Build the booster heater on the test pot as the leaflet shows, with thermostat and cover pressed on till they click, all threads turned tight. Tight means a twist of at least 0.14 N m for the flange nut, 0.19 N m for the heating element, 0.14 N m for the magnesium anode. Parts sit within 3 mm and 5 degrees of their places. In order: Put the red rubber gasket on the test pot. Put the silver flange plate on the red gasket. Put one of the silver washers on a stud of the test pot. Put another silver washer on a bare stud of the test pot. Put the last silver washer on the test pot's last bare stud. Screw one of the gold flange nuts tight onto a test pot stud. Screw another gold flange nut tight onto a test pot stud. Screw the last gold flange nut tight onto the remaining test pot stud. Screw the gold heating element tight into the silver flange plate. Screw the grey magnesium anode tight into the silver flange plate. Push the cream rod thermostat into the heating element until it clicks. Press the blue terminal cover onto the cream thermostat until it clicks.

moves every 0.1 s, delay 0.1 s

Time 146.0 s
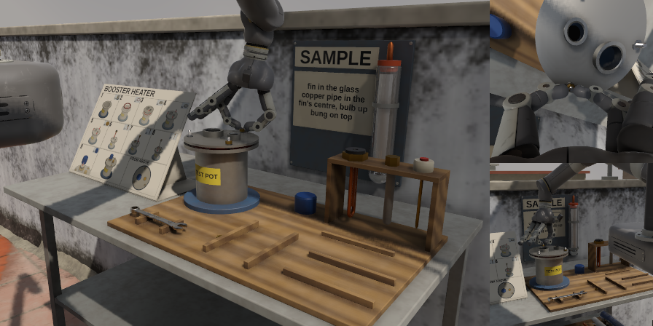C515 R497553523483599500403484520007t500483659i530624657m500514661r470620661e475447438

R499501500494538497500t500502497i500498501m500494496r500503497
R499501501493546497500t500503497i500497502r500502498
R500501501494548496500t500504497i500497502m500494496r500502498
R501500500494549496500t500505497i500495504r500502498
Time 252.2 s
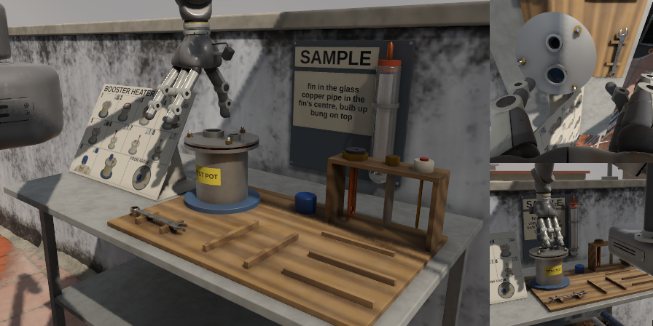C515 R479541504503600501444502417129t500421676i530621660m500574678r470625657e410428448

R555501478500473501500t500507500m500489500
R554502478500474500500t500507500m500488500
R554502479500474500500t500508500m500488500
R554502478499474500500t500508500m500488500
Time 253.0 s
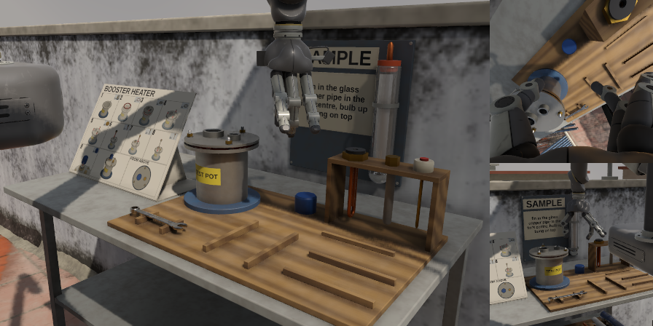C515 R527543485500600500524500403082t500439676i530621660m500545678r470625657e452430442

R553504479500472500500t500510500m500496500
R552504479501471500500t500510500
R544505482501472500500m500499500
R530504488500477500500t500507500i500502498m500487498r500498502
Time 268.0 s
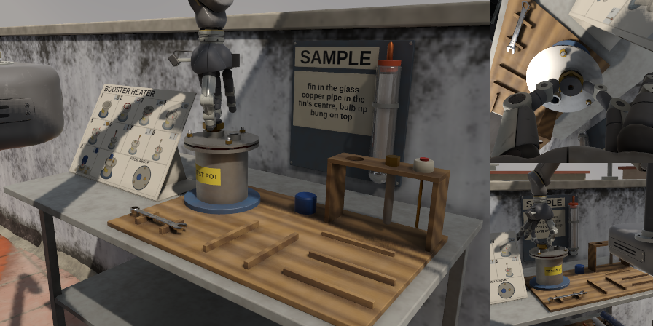C515 R480545513501600497511503599042t500465676i530624657m500531679r470623658e444422440

R500500500500508500500t500515495i500494506m500477491r500495504
R501500500500525499500t500519494i500493506m500471489r500492507
R501499499501544498500i500492506r500492506
R500499499501552498500t500519494i500492506r500492506
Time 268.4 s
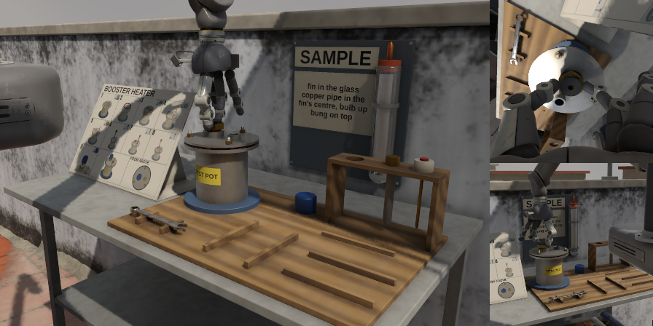C515 R480545513501600497548502588039t500467675i530617664m500530677r470616664e441423441

R501499499501554498500i500492506m500471490r500492506
R501499499500554498500i500492505r500492505
R501499499500553498500i500492505
R500499499501553498500i500492505
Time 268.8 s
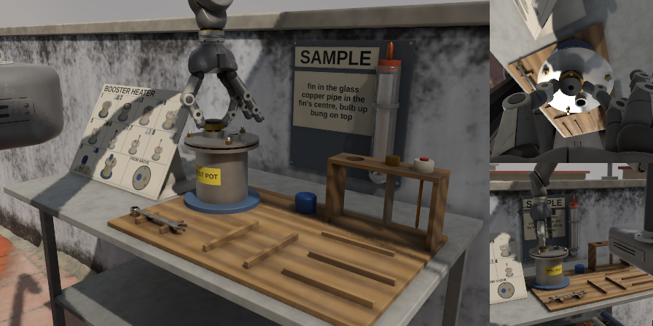C515 R480545513501600496597500524039t500467675i530607670m500530678r470606671e434425444

R500499499501553498500i500492504r500495503
R500500499501553498500m500471489r500494503e478508509
R500500499500553498500
R500499499500553497500i500496502r500496502
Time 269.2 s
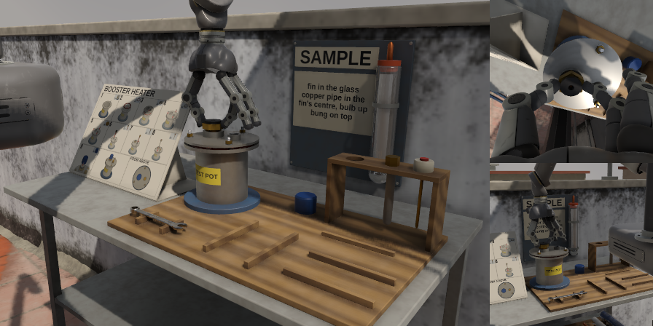C515 R480545513500600497584498445039t500467675i530599675m500530678r470600674e425428448

R500500499500553497500i500496502r500496502
R500500499500553498500
R500499499500554498500
R500499499500553498500
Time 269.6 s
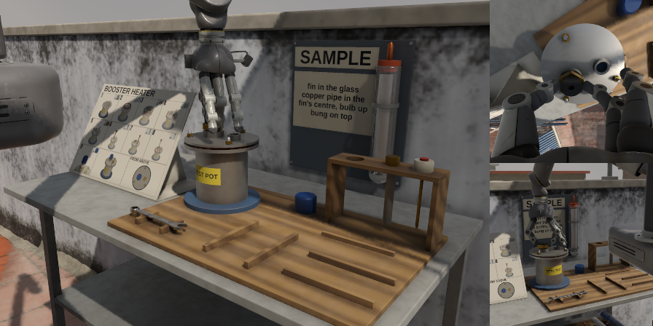C515 R480545513500600498516498401039t500467675i530595676m500530678r470597676e417433451

R500500499500553498500
R500500499499553498500
R500499499499553498500
R499500500500553498500
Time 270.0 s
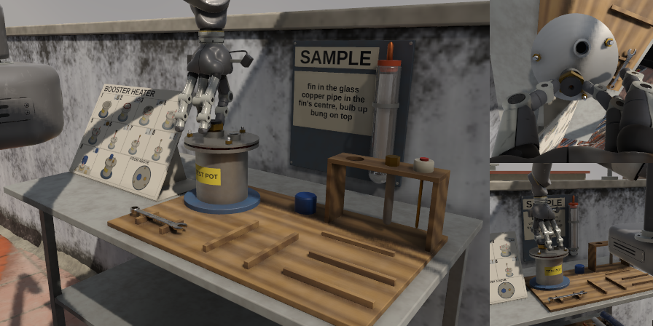C515 R480545513501600497438499421039t500467675i530595676m500530678r470596676e409440454

R499500500500550499500
R500499500500531500500
R500499500500510500500
hold
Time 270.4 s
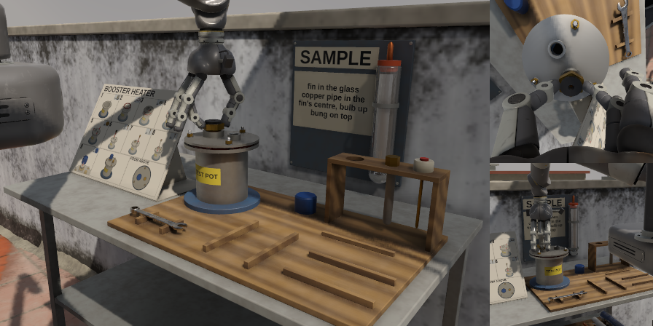C515 R480546513501600497409500459039t500467675i530595676m500530678r470596676e406445456

hold
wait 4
Rt500509498m500484495
R499498500500498500500t500499500m500499500
R499498500500496500500t500499500m500501500
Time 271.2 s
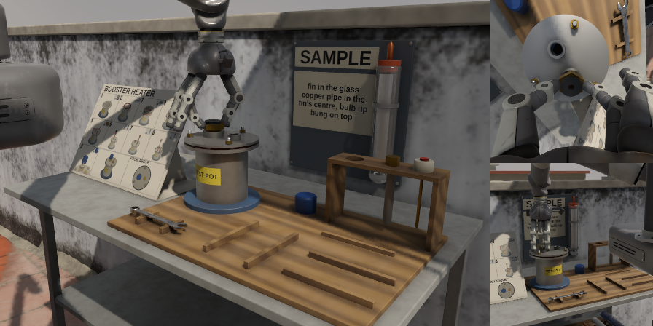C515 R480545513501600497409500458040t500467675i530595676m500530678r470596676e406445456

R500499500500490500500t500498500m500502500
R500500499499473501500t500497500m500503500
R500500499499456502500t500492500i500508496m500509500r500508496
R501500499499448502500t500491500i500517491r500517490
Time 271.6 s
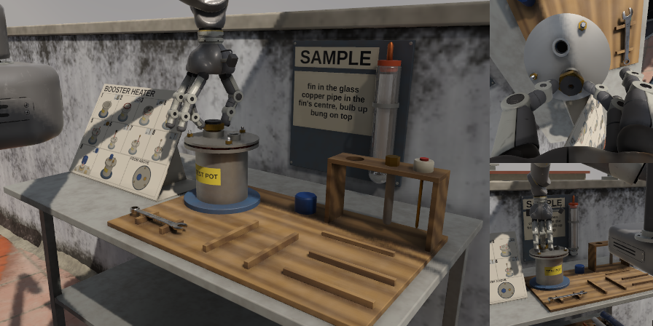C515 R479545513501600497426499433047t500463675i530595676m500534678r470597676e409441455

R501499500500446501500t500491500i500517490r500520487
R500499500500446501500t500497500i500516489r500515489
R500499500499447502500t500501501i500513490r500512491
R501500500499448502500i500511492r500508494
